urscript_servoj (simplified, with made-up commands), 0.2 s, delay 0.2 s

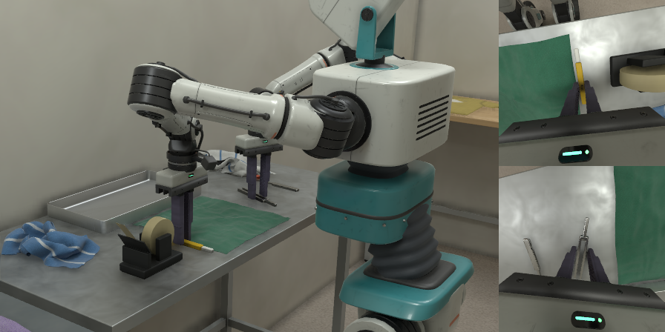R joints 107 34 -126 100 -79 63 -102, 464 -182 835, 0 0 -100, 32 95 0, 29. L joints 108 42 -124 112 -85 65 -114, 417 197 837, 0 0 -100, -2 100 0, 15. Torso joints 335. Base. Camera -536 1354 1446, 53 -80 -28, -82 -57 3
right: servoj([1.8729, 0.5911, -2.1911, 1.7410, -1.3761, 1.1010, -1.7885])
right: rq_move(198)
left: servoj([1.8778, 0.7309, -2.1658, 1.9486, -1.4854, 1.1303, -1.9938])
left: rq_move(226)
set_torso([0.335])
set_base([0.000, 0.000, 0.0000])

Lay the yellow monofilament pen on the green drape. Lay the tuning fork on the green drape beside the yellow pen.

right: servoj([1.8734, 0.5916, -2.1903, 1.7413, -1.3757, 1.1019, -1.7887])
right: rq_move(225)
left: rq_move(238)
set_base([0.000, 0.000, -0.0004])
